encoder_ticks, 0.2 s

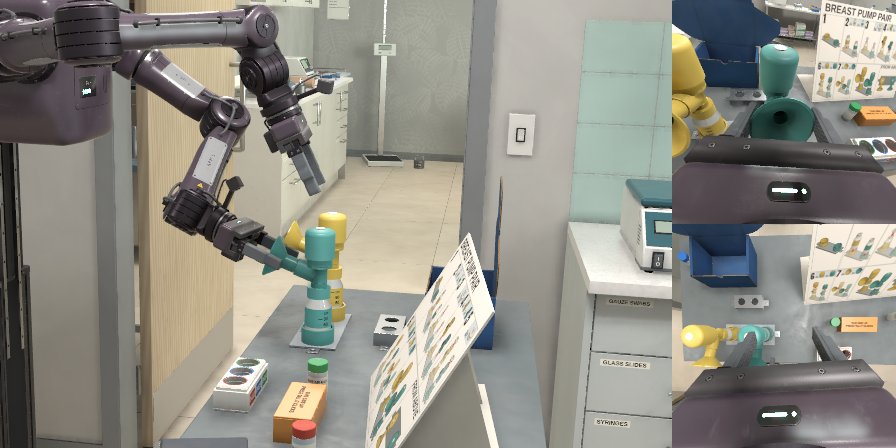R joints 100 40 -94 94 -74 -12 -44, 613 -168 1182, 44 4 -90, 10 -99 0, 80. L joints 59 9 -118 87 53 -68 -114, 541 -87 1022, 93 -15 -34, -14 -99 6, 76. Torso joints 891. Base. Camera 920 -1737 1471, -16 96 -22, 98 17 3
3181,2507,982,3113,1203,1913,1552,80,2718,2147,702,3032,2656,1279,749,76,891,0,0,2048

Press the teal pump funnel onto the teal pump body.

3181,2506,982,3113,1203,1912,1553,80,2718,2147,702,3033,2656,1279,749,99,891,0,0,2048
